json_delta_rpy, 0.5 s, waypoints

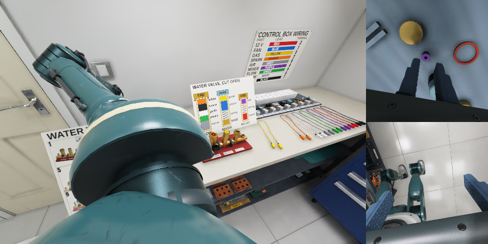R 308 -280 368, 0 0 -100, 0 -100 0, 110. L -72 727 59, 2 -2 -100, 77 64 0, 23. Base. Head 71 38. Camera 57 82 533, 26 74 -62, 95 -33 0

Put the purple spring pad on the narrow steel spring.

{"right": {"position": {"x": 0.4, "y": -0.1, "z": 0.1}, "rotation": {"roll": -0.1, "pitch": 0.0, "yaw": 0.0}}, "left": {"position": {"x": -4.4, "y": 1.0, "z": -10.4}, "rotation": {"roll": 0.2, "pitch": 0.2, "yaw": -0.1}}}
